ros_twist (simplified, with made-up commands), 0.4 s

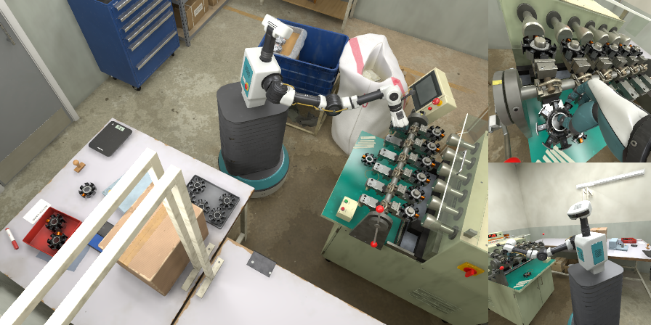R 679 -502 956, 28 3 -96, 1 -100 -3, 15, tips 22 26 124, 20 67 125, 6 45 62, -10 43 56, -22 42 51. Base. Camera -479 -1375 2469, 15 51 -85, 96 -28 0

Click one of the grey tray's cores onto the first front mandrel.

twist: {linear: {x: 0.001, y: -0.001, z: -0.001}, angular: {x: 0.00, y: 0.00, z: 0.00}}
gripper: {position: 0.025}
thumb: {thumb_x: -0.013, thumb_y: -0.016, thumb_z: 0.000}
index: {index_x: -0.012, index_y: 0.014, index_z: 0.000}
middle: {middle_x: 0.000, middle_y: -0.003, middle_z: 0.015}
ring: {ring_x: 0.001, ring_y: -0.006, ring_z: 0.017}
little: {little_x: -0.002, little_y: 0.000, little_z: 0.006}
cmd_vel: {linear: {x: 0.000, y: 0.000}, angular: {z: 0.000}}
